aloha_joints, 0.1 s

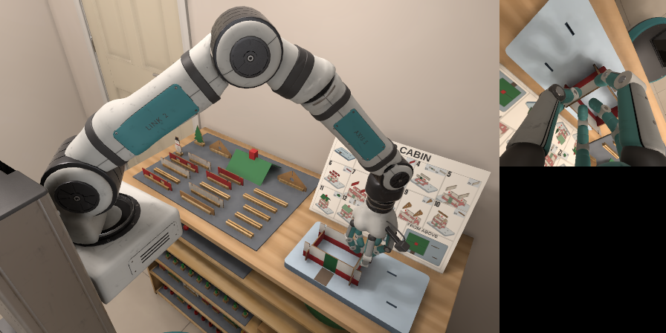R joints 48 48 89 0 44 -132, 459 -439 913, -1 0 -100, 9 100 0, 20, tips 0 -16 147, 41 -13 147, 11 15 147, -11 15 146, -41 -13 147. Torso joints 760. Base. Camera -161 -499 1577, 67 45 -59, 55 -84 -1
[0.832, 0.839, 1.548, -0.007, 0.764, -2.310, 0.12, 0.000, -0.016, 0.147, 0.041, -0.013, 0.147, 0.011, 0.015, 0.147, -0.011, 0.015, 0.146, -0.041, -0.013, 0.147, 0.760, 0.000, 0.000, 0.000]

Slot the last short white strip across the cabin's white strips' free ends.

[0.800, 0.765, 1.605, -0.006, 0.782, -2.218, 0.12, 0.000, -0.016, 0.147, 0.040, -0.013, 0.147, 0.011, 0.015, 0.147, -0.011, 0.016, 0.147, -0.040, -0.013, 0.147, 0.760, 0.000, 0.000, 0.000]
